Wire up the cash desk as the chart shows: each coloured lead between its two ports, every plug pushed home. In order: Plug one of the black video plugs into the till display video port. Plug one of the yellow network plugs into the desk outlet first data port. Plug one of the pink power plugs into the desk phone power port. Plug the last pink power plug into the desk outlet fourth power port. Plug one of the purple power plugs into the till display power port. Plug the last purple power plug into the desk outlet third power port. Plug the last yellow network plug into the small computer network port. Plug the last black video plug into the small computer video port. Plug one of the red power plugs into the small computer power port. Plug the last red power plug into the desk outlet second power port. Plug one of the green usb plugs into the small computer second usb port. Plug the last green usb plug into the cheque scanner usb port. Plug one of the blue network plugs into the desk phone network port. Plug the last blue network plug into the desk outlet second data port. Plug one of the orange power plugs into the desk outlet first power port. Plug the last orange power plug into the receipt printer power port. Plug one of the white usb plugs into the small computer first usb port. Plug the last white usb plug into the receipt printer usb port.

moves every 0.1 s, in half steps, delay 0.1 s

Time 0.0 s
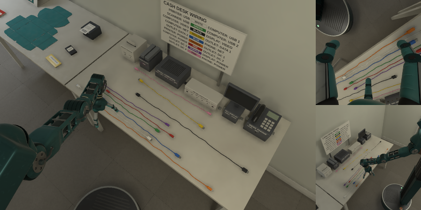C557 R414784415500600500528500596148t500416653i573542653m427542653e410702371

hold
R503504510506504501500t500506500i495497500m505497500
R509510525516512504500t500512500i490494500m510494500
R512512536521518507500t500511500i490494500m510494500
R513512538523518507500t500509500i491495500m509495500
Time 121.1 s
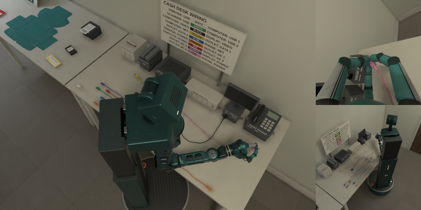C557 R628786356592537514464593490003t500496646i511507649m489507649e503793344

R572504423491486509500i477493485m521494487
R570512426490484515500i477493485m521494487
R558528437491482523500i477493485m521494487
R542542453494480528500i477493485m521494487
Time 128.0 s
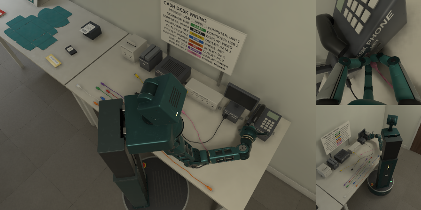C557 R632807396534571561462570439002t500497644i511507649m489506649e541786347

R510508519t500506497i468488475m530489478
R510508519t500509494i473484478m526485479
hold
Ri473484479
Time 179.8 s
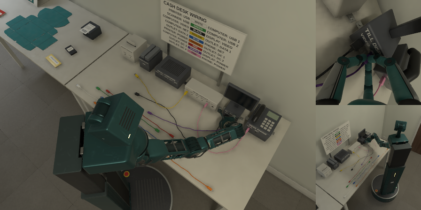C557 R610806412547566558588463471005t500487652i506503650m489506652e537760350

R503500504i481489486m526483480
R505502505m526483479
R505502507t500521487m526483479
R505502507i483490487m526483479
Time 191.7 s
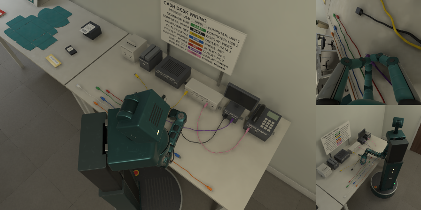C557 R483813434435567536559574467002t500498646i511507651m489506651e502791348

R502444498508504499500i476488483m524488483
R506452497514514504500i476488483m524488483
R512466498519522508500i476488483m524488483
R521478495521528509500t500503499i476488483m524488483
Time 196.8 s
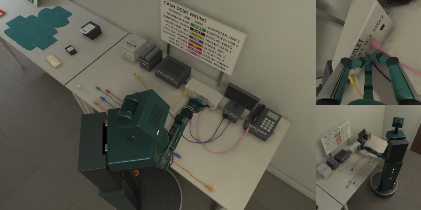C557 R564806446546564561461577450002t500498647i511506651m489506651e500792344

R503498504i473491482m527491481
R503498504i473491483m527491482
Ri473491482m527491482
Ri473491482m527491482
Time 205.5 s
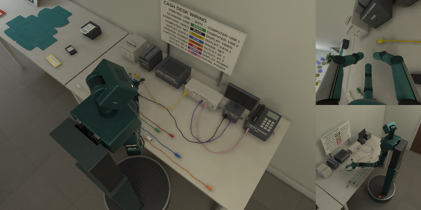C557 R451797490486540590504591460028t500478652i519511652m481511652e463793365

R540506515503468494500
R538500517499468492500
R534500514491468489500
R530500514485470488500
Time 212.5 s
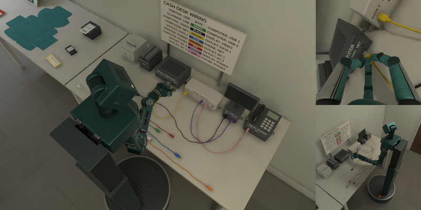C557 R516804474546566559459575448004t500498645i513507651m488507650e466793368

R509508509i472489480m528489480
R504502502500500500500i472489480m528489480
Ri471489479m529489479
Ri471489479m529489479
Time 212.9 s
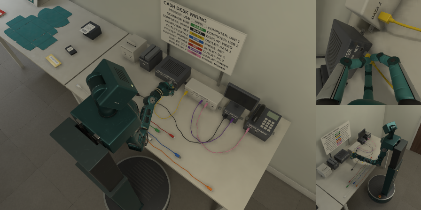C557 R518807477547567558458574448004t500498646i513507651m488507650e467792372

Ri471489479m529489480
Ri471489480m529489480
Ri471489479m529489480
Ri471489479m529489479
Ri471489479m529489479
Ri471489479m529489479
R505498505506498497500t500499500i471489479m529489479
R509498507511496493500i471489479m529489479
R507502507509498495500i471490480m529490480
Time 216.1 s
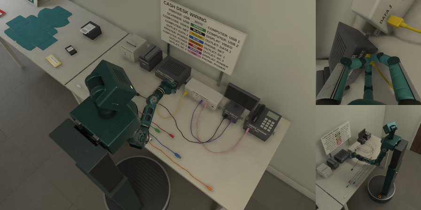C557 R522807482548562562461578452003t500498645i512507650m488507650e468791375

Ri462484466m539483465
Rt500515489i466480470m534480470
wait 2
R501502504t500507494i480489487m519489487
R496500499t500499500i499500500m501500500
Ri501500500m499500500
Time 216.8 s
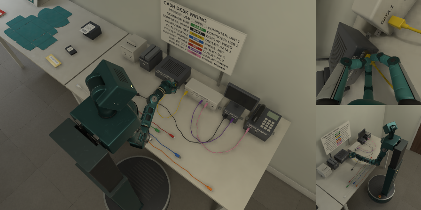C557 R523807482548562562461579452003t500499644i513507650m488507650e468791376

Rt500497502i501500500
Rt500497501i500500499m499501499
R498502500i500500499
R498500498
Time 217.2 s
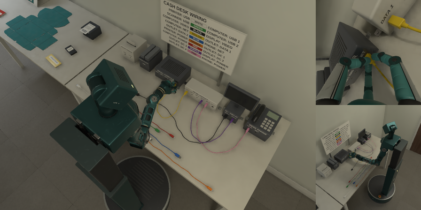C557 R523806482548562562461579452008t500497645i515509651m486508651e468791375

R495496495t500499500
R491490489m501500500
R484484482i498499499m502499500
R477480473
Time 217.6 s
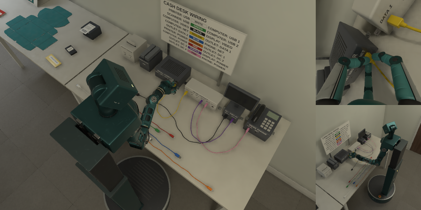C557 R522806481548562562461579452010t500495645i516509651m485508650e468792374

R472480464t500494503i500500501m499500501
R479478463t500490505i501501502m497501502
R490478470t500489505i502501502m497502502
R498484484t500492504
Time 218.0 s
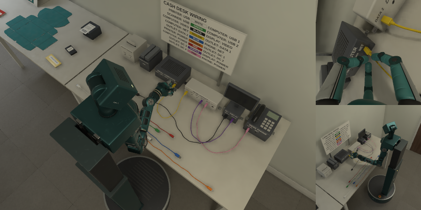C557 R517802475548562562461579452011t500492647i515509651m486508650e465793367

Rt500495503m498501501
Rt500497501
Ri501501500
R496498498t500497500i503502500m498501500
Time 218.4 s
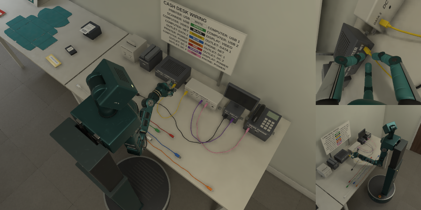C557 R516799472548562562461578452021t500481652i516509652m483510652e465793366

R482494484502498500500t500494500i505503500m495503500
R466490469504494499500
R461492471511484493500
R464494479517474490500
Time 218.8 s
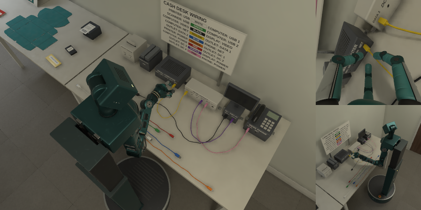C557 R513798469547561564462579452031t500476652i521512652m479512652e464793361

R468500486519468492500
R467502488517466494500
R465502489517466494500
R465500489515466494500
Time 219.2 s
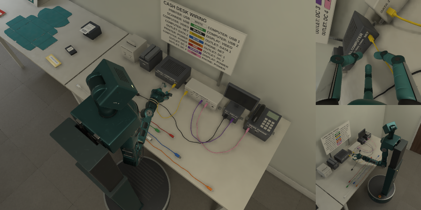C557 R506797466537551578475586455033t500475652i522512652m478513652e460793350

R465500491513464496500
R465502491508462497500
R465502493506460499500
R467502494504460499500
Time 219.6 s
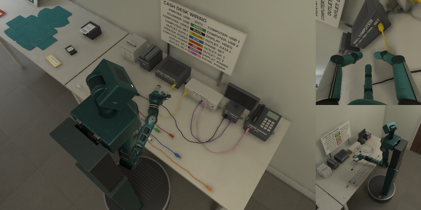C557 R497797464515541590491591460033t500475652i522512652m478513652e457792346

R469500494502462496500
R470498494501462496500
R470500494499462496500
R472500496495462495500
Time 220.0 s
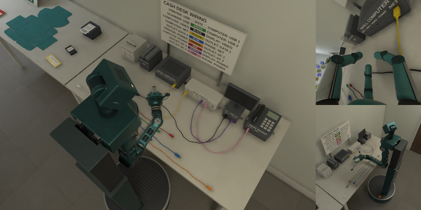C557 R489797463490539592504592461033t500475652i522512652m478513652e457792350

R474500497493462495500
R478498497493462493500
R478498497491462491500
R478500497489464491500
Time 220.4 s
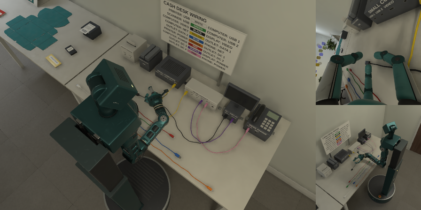C557 R483797461467543584519590461033t500475652i522512652m478513652e461793357

R480500497489464491500
R482498498489464491500
R482498500487466490500
R482498500487466490500
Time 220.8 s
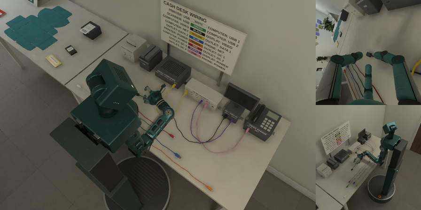C557 R478798460451552570536585461033t500475652i522512652m478513652e469793365

R484500500485466490500
R484500500485466490500
R490504501485472492500
R496504501487480494500
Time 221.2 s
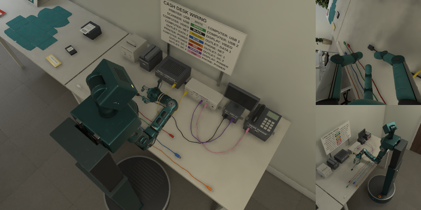C557 R475798460441561553549579463033t500475652i522512652m478513652e477790375

R498504500492488497500
hold
hold
hold
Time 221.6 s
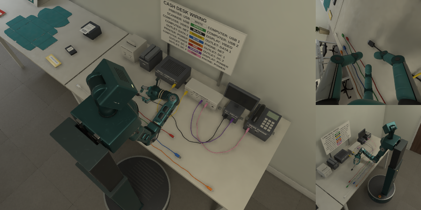C557 R474799459437567540557574464033t500475652i522512652m478513652e480789380

hold
R481512520500496500500
R461524539500492500500
R447536556500490500500
R444544557500490500500
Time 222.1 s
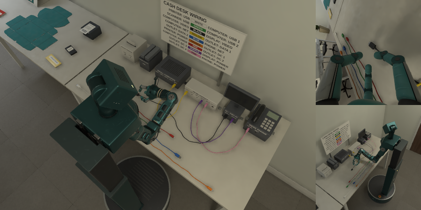C557 R471800462436567539557574466033t500475652i522512652m478513652e480788382

R458552541500494500500
R475552521
R491538507
R498520502
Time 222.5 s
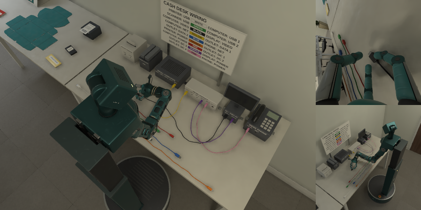C557 R461812472434567534559574469033t500475652i522512652m478513652e479787388

R500510500
R500506500t500502500i498499500m502499500
R500506500t500508500i493496500m507496500
R500508500t500511500i491495500m509495500
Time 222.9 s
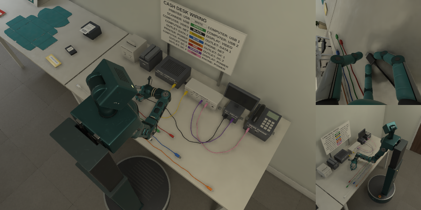C557 R460814472434567535559575469033t500475652i521512652m479512652e478787388

Rt500511500i490494500m510495500
R500506500t500499499i498499498m501499498
R500508500t500501497i492495494m508495494
R498510500t500507494i485491489m515491489
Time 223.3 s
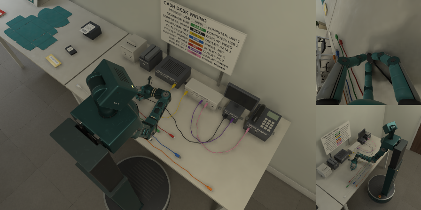C557 R461815472434566535559575469017t500487652i516509654m484509654e478787388

Rt500512493i481489488m519489488
R500506500t500508496
Rt500501500i485491492m515491492
Ri484491491m516491491
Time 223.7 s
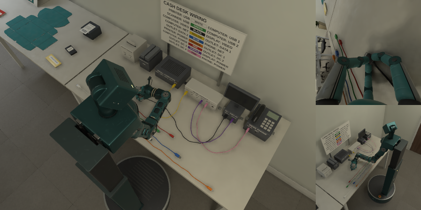C557 R460815472434566535559575469010t500495645i515509651m485509651e478787388

Rt500499500i482490490m518490490
Rt500501499i482490489
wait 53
R500498500
R500490500
R500474500
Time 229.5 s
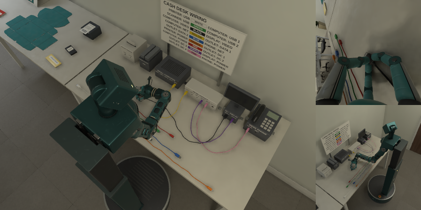C557 R460815472434567535559574469010t500495645i515509651m485509651e478787388

R500460498
R500448498502502500500
R500444498506506501500
R502456498512516502500
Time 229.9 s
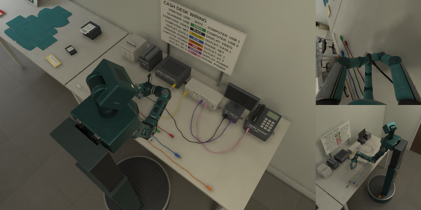C557 R461806472435566536559575469010t500495645i515509651m485509651e478787388

R506472499518526504500
R510482499519532507500
R514486500519534507500
R518490502517534508500
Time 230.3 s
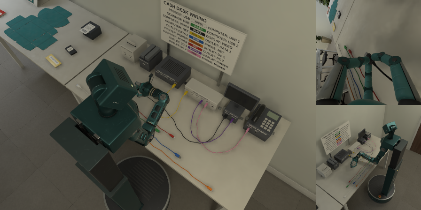C557 R462800473442559556550580467010t500495645i515509651m485509651e474790379

R522492503513534510500
R524494503511536509500
R524496505511538509500
R524498505509538509500
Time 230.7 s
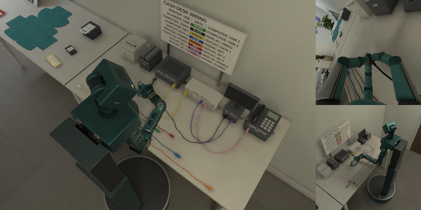C557 R467798474455550574536586464010t500495645i515509651m485509651e469792369

R528498506507538509500
R530498506507538507500
R530498506505538507500
R531500506503538506500
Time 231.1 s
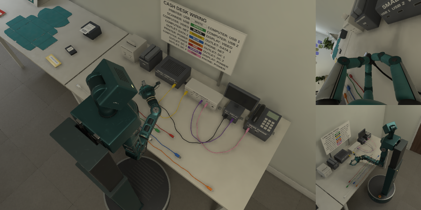C557 R473797475472544585522589461010t500495645i515509651m485509651e464793360

R533500508501538506500
R533500508501538506500
R533502508499540506500
R535502511497540506500
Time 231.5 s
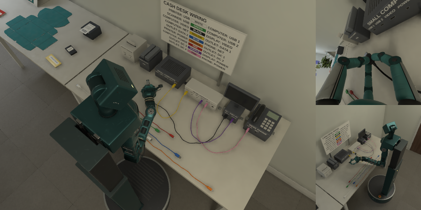C557 R480797477494542591507591458010t500495645i515509651m485509651e462793356

R537500513495538505500
R536500515493538505500
R534502514491538505500
R534506516489538507500
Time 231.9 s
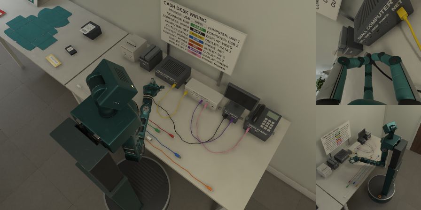C557 R490798480520546586489589455010t500495645i515509651m485509651e463793357

R532506518487536508500
R530510520483534508500
R525512521481534510500
R523514523479532509500
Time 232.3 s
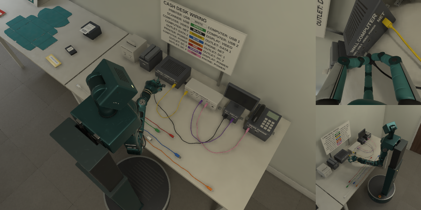C557 R496799483536555576474584452010t500495645i515509651m485509651e464793366

R519516525479530509500
R521522527485520506500
R524524529
R520518521
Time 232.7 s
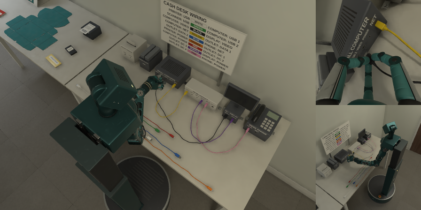C557 R501804489546567558459575448010t500495645i515509651m485509651e464791380

R511508509
R503502504500500500500
R500500502
hold
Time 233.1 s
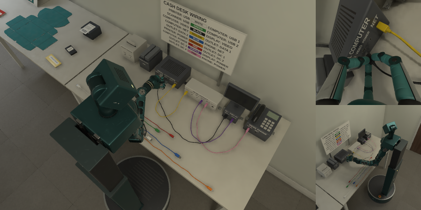C557 R504806491546567558458575448010t500495645i515509651m485509651e465790383

hold
hold
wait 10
R508498503496500503500
R513498506493498507500
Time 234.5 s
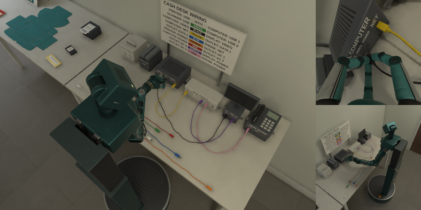C557 R503806491546567558458575448010t500495645i515509651m485509651e465790383

R513498508
R507500507
R503500506
R503498504
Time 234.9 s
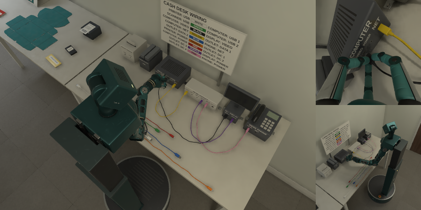C557 R506806492544570557457571445010t500495645i515509651m485509651e466789385

R505500505
R505500505
R505500505m518489489
R505500505
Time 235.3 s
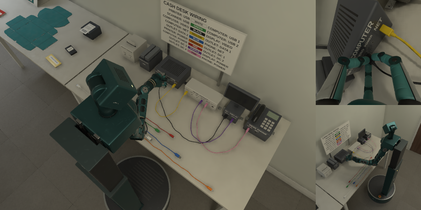C557 R506806493544570557457571445010t500495645i515509651m485509651e466789386

R503500504
hold
hold
hold
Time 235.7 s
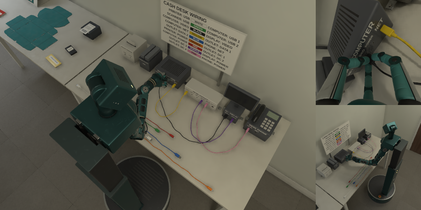C557 R507806494544570556457571445010t500495645i515509651m485509651e466788387

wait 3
R501502504t500507496i473484481m527484481
R503502506t500512492i468481474m532481474
R505502509m533481474
R509502509t500504497
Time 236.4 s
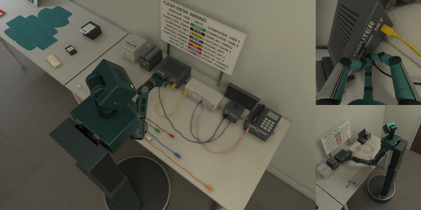C557 R507806494544570556457571445008t500504640i515509650m485508650e466788387

R509500511t500500501
R508502513t500499501
R510502513
hold
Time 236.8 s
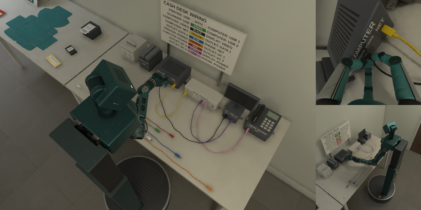C557 R507806494544570556456571445009t500504639i515509650m485509650e467788388

R510500513
hold
Rm532481475
hold
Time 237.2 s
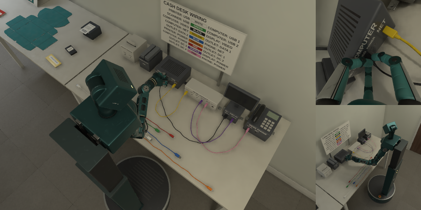C557 R508806495544570556456571445008t500504639i515509650m485509650e467788388

hold
hold
hold
R501500504i475485482m525485482
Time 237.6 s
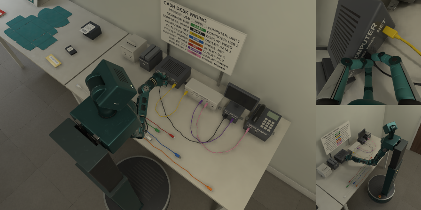C557 R508806495544570556456571445009t500505639i515509650m485509650e467788388

R498500500i491494495m509494495
R496500499t500499500i500500501m500500501
Rt500498500i501500500m499500500
Rt500497500i501500499m499501499
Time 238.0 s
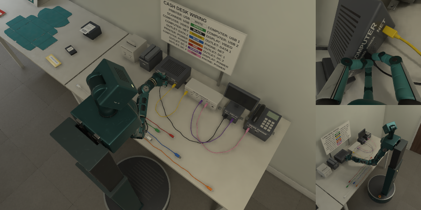C557 R507806495544570556457572445011t500504639i517510651m484509651e467788388

Rt500497500i501500499m499501499
R498500498t500489505i503502500m496502500
R497496494
R491490489t500493504m498501501
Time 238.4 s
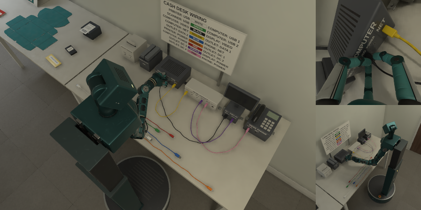C557 R507806495544570557457572445015t500496642i519511651m481511651e467788388

R486484482t500492505m500500501
R477482473t500490506i500500501
R472480464t500490506i499499501m501500501
R478476465t500492504m500500501
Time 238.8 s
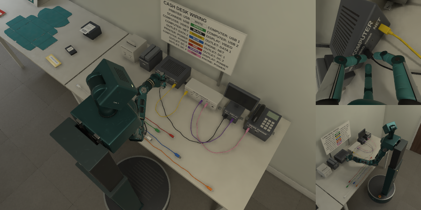C557 R503803490544570557457572445024t500485649i521512652m480511652e465789384

R492476471t500494503
R498484486
R501494496
hold
